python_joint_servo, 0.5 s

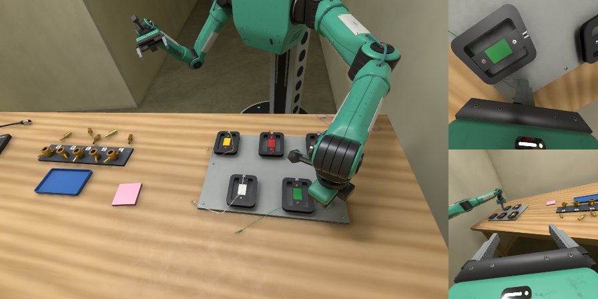R joints 25 29 8 114 -85 77 -26, 574 -231 185, 40 90 -16, 90 -42 -15, 110. L joints 83 53 -78 44 -101 102 75, 647 650 29, -20 3 -98, -98 8 20, 0. Torso joints 497. Camera 1005 723 586, -40 -55 -74, -71 70 -13
right.servo_j([0.438, 0.498, 0.133, 1.993, -1.490, 1.350, -0.455])
right.gripper.move(0.110)
left.servo_j([1.447, 0.929, -1.359, 0.764, -1.771, 1.784, 1.310])
left.gripper.move(0.000)
torso.move(0.497)

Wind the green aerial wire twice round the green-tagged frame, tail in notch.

left.servo_j([1.448, 0.927, -1.358, 0.756, -1.769, 1.788, 1.309])
left.gripper.move(0.015)
